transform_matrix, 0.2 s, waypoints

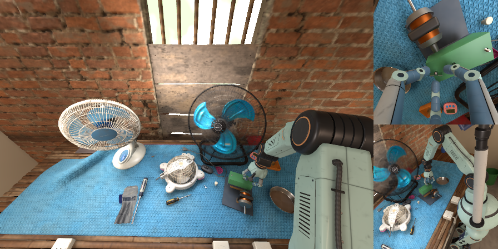R 455 -173 857, 0 0 -100, 98 21 0, 32, tips 0 -22 146, 23 13 147, -21 11 147. Base. Camera 57 211 1569, 80 1 -60, 1 -100 0
matrix: -0.208 0.978 -0.002 0.455 0.978 0.208 -0.002 -0.173 -0.001 -0.002 -1.000 0.857; gripper: 0.032; thumb: 0.000 -0.022 0.146; index: 0.023 0.013 0.147; middle: -0.021 0.011 0.147
base: 0.000 0.000 0.000

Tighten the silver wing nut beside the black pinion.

matrix: -0.629 0.777 -0.001 0.455 0.777 0.629 -0.002 -0.173 -0.001 -0.002 -1.000 0.857; gripper: 0.029; index: 0.020 0.012 0.146; middle: -0.020 0.011 0.146
